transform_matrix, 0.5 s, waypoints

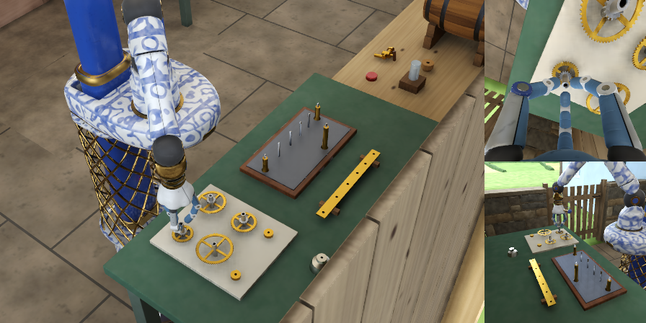R 405 -291 889, 0 0 -100, 100 0 0, 19, tips 0 -18 145, 15 9 145, -15 9 145. Base. Camera 1179 -968 2094, -45 55 -70, 79 61 -4
matrix: -0.001 1.000 0.003 0.405 1.000 0.001 0.003 -0.291 0.003 0.003 -1.000 0.889; gripper: 0.019; thumb: 0.000 -0.018 0.145; index: 0.015 0.009 0.145; middle: -0.015 0.009 0.145
base: 0.000 0.000 0.000

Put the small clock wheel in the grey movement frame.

matrix: 0.000 1.000 0.004 0.405 1.000 0.000 0.002 -0.290 0.002 0.004 -1.000 0.876; gripper: 0.000; thumb: 0.000 -0.002 0.137; index: -0.004 -0.003 0.133; middle: 0.004 -0.003 0.133
base: 0.000 0.000 -0.001
